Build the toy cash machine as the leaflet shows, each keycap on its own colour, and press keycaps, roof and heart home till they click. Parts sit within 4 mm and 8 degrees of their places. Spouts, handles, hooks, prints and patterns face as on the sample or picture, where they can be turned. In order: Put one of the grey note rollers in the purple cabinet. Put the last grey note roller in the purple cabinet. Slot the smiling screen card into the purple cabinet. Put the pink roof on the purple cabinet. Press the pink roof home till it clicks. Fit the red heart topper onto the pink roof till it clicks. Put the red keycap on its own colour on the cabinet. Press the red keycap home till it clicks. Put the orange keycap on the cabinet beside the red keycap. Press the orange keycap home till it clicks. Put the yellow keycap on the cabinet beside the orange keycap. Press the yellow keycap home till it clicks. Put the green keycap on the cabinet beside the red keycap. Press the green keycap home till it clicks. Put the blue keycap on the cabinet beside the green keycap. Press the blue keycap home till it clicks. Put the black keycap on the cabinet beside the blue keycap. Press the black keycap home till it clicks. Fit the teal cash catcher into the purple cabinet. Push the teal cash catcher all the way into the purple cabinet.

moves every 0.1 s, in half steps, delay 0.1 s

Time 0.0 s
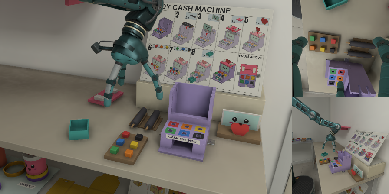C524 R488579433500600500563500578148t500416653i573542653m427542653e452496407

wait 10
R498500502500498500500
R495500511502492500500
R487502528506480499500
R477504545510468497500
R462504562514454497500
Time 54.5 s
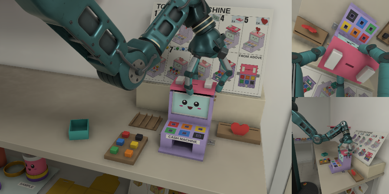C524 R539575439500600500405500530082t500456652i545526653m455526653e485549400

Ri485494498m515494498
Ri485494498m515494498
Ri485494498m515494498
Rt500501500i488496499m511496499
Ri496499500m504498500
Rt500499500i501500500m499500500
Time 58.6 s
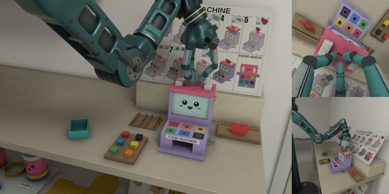C524 R534570441500600500405500530014t500484652i513508652m487507652e484549402

R500526500
R500528500
R500536500
R500536500
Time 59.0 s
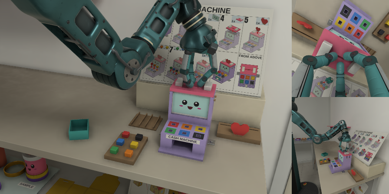C524 R534573441501600500405501530015t500484652i514508652m486508652e483550401

hold
Rt500503499i496498499m504498499
Rt500507497i492495496m508495496
R500532500t500510496i488493494m512493494
R496514500i490494494m511494494
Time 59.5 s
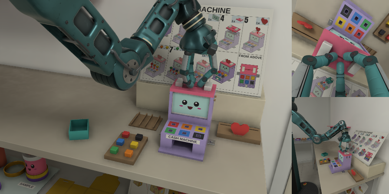C524 R534573440502600501405502530011t500485651i512507650m488507651e483550401

R494488503498496504500
R506462501500490502500t500493504i507504504m492504504
R530442495500482500500t500489504i510506505m490506505
R565458483500472502500m490506504
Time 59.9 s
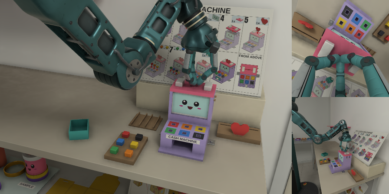C524 R535570441501600500404501527001t500490650i507504648m493504649e484549402

R592486478500466502500t500495501
R600520477500464502500
R590548480502464500500
R575570484502468498500
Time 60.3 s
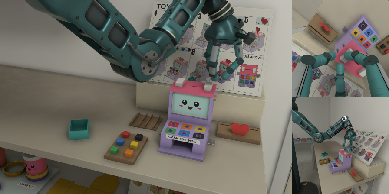C524 R551567437499600499400499505022t500481653i516509653m483510653e494544400

R561584488502472498500
R549594491502478498500
R539596492502482498500
R525580493500488498500
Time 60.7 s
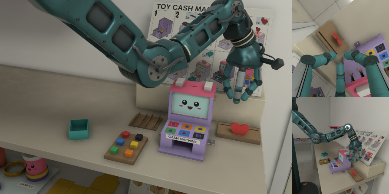C524 R565583434499600500401499484022t500480653i516509653m483510653e498545394

R516556496500492498500
R506530499
hold
hold
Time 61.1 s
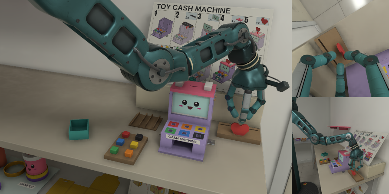C524 R569595433500600499403500477022t500480653i516509653m483510653e499545392

hold
R500516500
R500532498
R500540498
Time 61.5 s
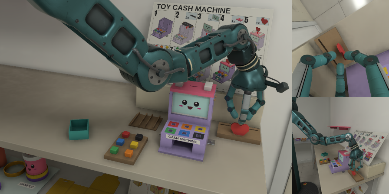C524 R569597433500600500403500477022t500480653i516509653m483510653e498546392

R500536500
R500522500
hold
hold
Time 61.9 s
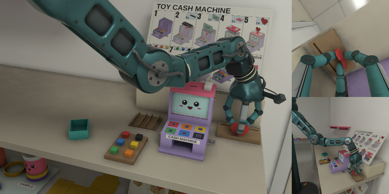C524 R569604433500600499403500477022t500480653i516509653m483510653e498546391

Rt500503500i497498500m503498500
Rt500505500i495497500m505497500
Rt500505500
Rt500505500i495497500m505497500
Rt500505500i495497500m505497500
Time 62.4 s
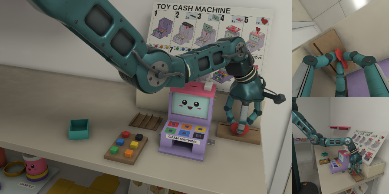C524 R569604433500600500403500477014t500485653i513507653m487508653e498546391

Rt500505500i495497500m505497500
Rt500501499i499500499m506497499
Rm506496499
Rt500505498i492496496m506496497
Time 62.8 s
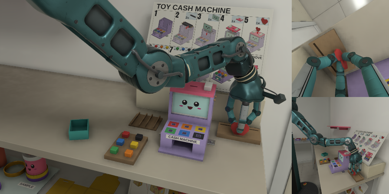C524 R569604433500600500403500477007t500488653i511506654m490506654e498546391

Rt500511495i484491491m513493491
Rt500517492i477487486m519489486
Rt500516491i477487484m520489485
Ri477487485
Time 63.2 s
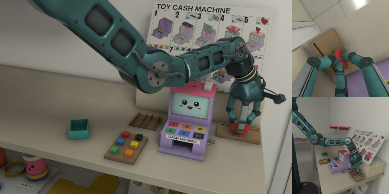C524 R569604433500600500403500477002t500492651i510506653m494504652e498546391

hold
hold
R500488500t500521486i468482474m527484476
R498472500t500528479i461478463m534480465
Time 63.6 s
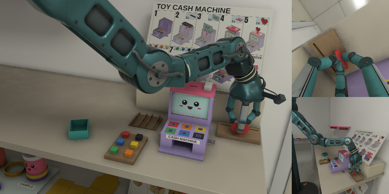C524 R569604433500600499403500477001t500493651i510506653m494503652e498546391

R492448503t500528479i461477462m535480465
R484430504
R479414506
R473408507
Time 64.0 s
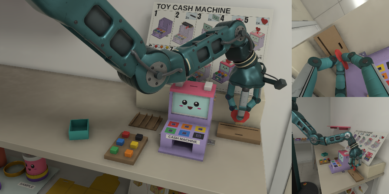C524 R568594433501600500403501477000t500494650i510505653m494503651e497547391

R467406508
R461408508
R455412511
R447418512
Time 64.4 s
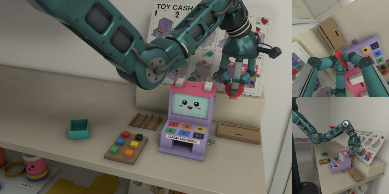C524 R560572435501600500403501477000t500494650i510505653m495503651e496546394

R433434517
R422454520
R416488521
R419516518
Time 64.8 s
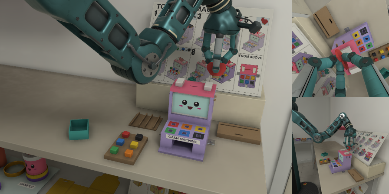C524 R545559439501600500403501477000t500494650i510505653m495503651e493545399

R441534514
R467536508
R486524503
hold
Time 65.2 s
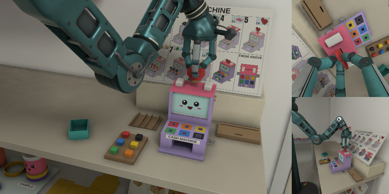C524 R534566441501600500403501477000t500494650i510505653m495503651e485550399

R500502500
hold
R500500500500502500500
R500504502498504504500
R502508502497506508500
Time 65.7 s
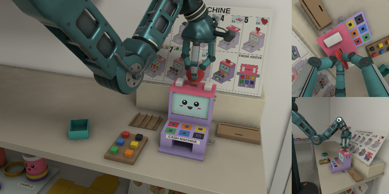C524 R534566441501600500402500478000t500494650i510505653m495503651e484551399

R502512502497506506500
R502512502496504504500
R500512500
R500510500
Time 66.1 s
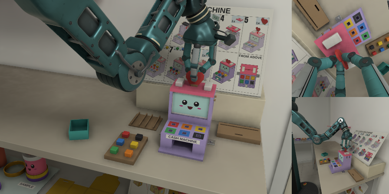C524 R534568442496600497402495482000t500494650i510505653m495503651e485550400

R500508500
hold
hold
R500512500
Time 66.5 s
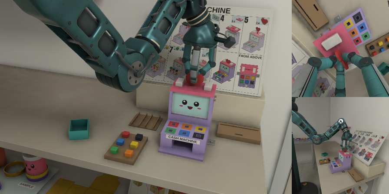C524 R534570442496600497402495482000t500494650i510505653m495503651e485550399

R500522500
R500530498
R500536500
R500538500
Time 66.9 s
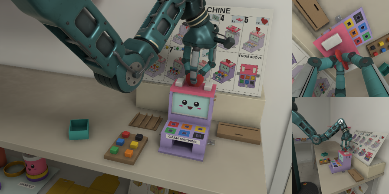C524 R534570442497600498402497482000t500494650i509505652m495503651e484550399

hold
hold
R500528500
R500520500
R500510500
